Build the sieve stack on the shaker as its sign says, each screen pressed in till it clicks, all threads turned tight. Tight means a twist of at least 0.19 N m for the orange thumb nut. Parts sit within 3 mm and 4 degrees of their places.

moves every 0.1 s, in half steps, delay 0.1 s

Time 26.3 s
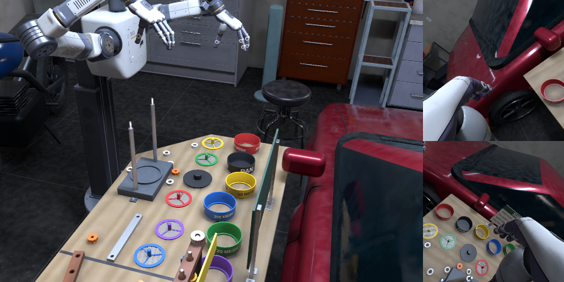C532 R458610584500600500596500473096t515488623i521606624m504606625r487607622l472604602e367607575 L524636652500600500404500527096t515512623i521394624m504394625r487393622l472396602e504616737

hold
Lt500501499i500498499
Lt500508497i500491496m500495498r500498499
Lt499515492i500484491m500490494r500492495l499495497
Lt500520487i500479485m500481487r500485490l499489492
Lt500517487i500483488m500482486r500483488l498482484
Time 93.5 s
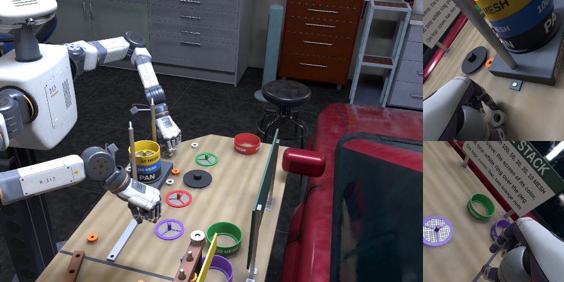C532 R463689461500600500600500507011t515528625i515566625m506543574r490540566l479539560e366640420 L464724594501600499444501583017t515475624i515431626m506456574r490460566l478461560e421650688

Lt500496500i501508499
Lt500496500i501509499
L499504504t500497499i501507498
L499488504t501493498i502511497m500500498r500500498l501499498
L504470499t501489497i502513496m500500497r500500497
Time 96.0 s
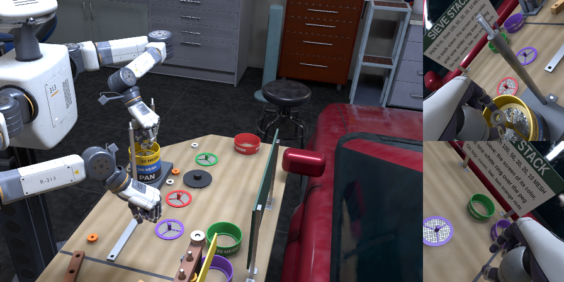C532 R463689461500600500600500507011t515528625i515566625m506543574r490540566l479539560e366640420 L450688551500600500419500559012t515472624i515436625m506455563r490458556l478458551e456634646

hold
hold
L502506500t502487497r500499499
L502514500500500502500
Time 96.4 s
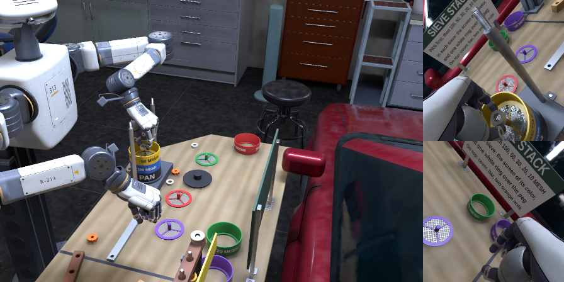C532 R463689461500600500600500507011t515528625i515566625m506543574r490540566l479539560e366640420 L449688552500600500419500559012t515472624i515436625m506455563r490458556l478458551e456635646

L502520502
L500522502
L500526500
L500528500
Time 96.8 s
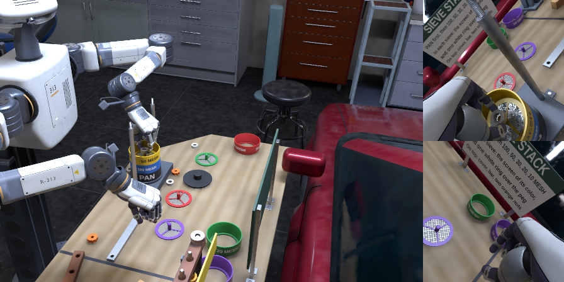C532 R463689461500600500600500507011t515528625i515566625m506543574r490540566l479539560e366640420 L449693552499600500419499559012t517472624i515436625m506455563r490457556l478458551e456637646

L500522500
L500514498
L500508498
hold
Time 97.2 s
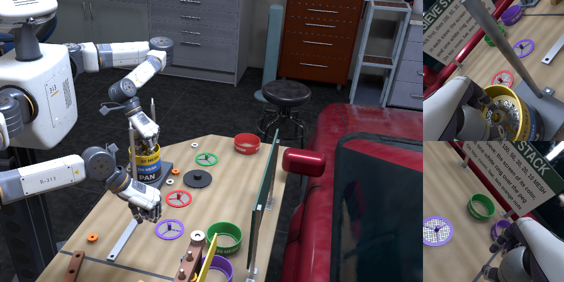C532 R463689461500600500600500507011t515528625i515566625m506543574r490540566l479539560e366640420 L450697552499600500419499559012t517472624i515436625m506455563r490457556l478458551e456641646

Lt499488496
hold
Lt499491498i501508498
L500498500t500497500i500503500
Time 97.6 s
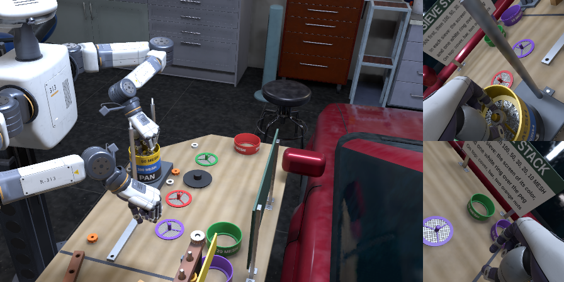C532 R463689461500600500600500507011t515528625i515566625m506543574r490540566l479539560e366640420 L450697552499600499419500559012t516472624i515436625m506455563r490457556l478458551e456641646

L500496500t501501500i500499500
Lt501503500i500497500
L500498500t500505500i500495500
L500498500t499506500i500493500m500501505r500502504l501502503e500490498
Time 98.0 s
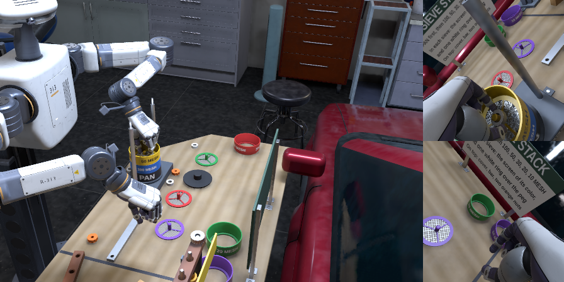C532 R463689461500600500600500507011t515528625i515566625m506543574r490540566l479539560e366640420 L450697552499600500419499559016t517474624i515433626m506455563r490457556l478458551e456641646

L500494500t499504500i500496500m500501506l501503504
L500480500t499501500m500500506r500502507l500501503
L502466500t499500500m500500506r500500504l500501502
L507454493500504500500m500500505r500500502l500500502
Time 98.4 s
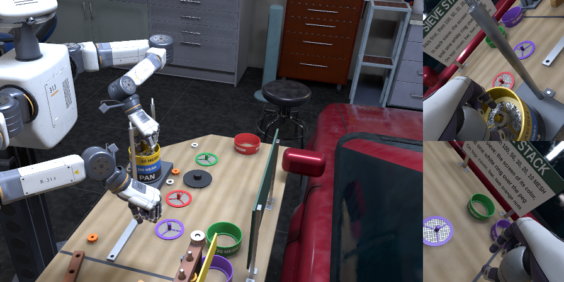C532 R463689461500600500600500507011t515528625i515566625m506543574r490540566l479539560e366640420 L450694552499600500419499559022t516479624i515428626m506456569r490459562l478460555e456638646

L517452485500512500500m500501504r500500502
L534466470500522500500m500500502r500501503l500500502
L553482457500530500500r500500502
L561490451500536500500r500500502l500500502
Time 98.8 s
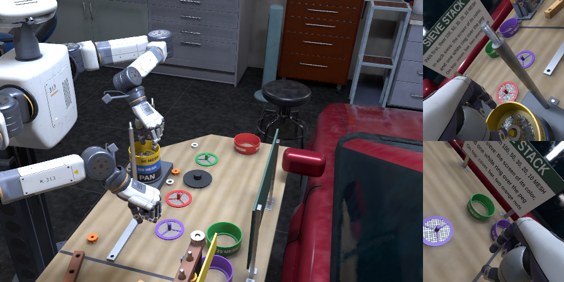C532 R463689461500600500600500507011t515528625i515566625m506543574r490540566l479539560e366640420 L455685547499600500427499568022t515479624i515428626m507457574r490460565l478460557e456633646

L563496449500538500500e507494477
L565504450498536500500
L567512450498536498500l501501501
L562532455500536498500
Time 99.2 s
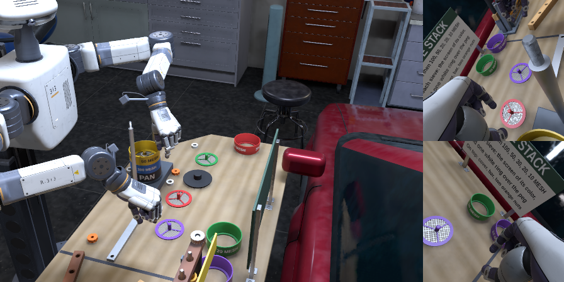C532 R463689461500600500600500507011t515528625i515566625m506543574r490540566l479539560e366641420 L469685536499600500447499585022t515479624i515428626m507456574r490460566l478460558e457633641

L556552462500538500500
L540574473498538500500
L520586483498536498500
L506586491498532498500e499554485
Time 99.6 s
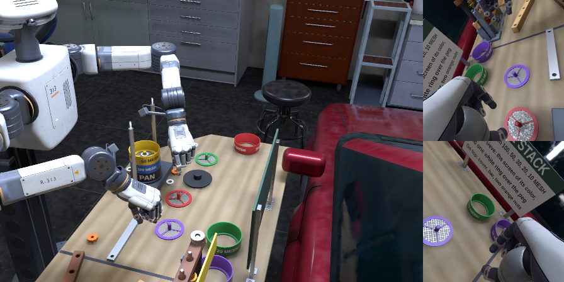C532 R464689461500600500600500507011t515528625i515566625m506543574r490540566l479539560e366641420 L479697529499600500473499596022t515479624i515428626m507456574r490460566l479461559e460641634

L503576494498528498500e499540484
L501558496500520500500e499532485
L500542498500514500500
L500522500
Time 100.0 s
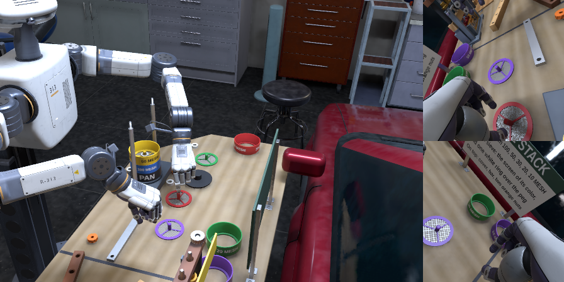C532 R463689461500600500600500507011t515528625i515566625m506543574r490540566l479539560e366640420 L479712527499600500491500600022t515479624i515428626m507456574r490460566l479461559e460651630

hold
hold
hold
L502522500t500495500i500507500
